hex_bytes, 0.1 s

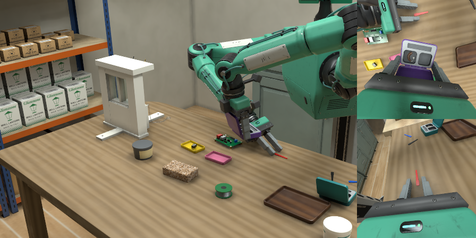R 292 680 1332, 55 54 -64, -76 1 -65, 28. L 163 562 1253, 15 99 6, 33 1 -94, 85. Camera 695, -2 38 92, 100 5 0

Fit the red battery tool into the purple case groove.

805801808800800800EF08008008008008008005D1
